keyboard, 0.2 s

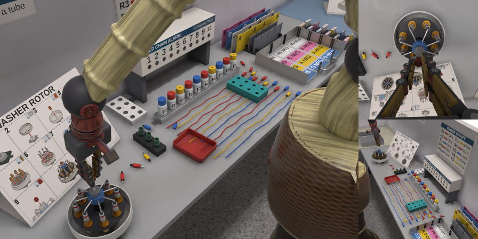R -222 658 554, -15 98 14, -67 1 -74, 14. Base. Camera 871, 0 65 76, 100 0 0

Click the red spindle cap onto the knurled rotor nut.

> a2 f6 s4 x6
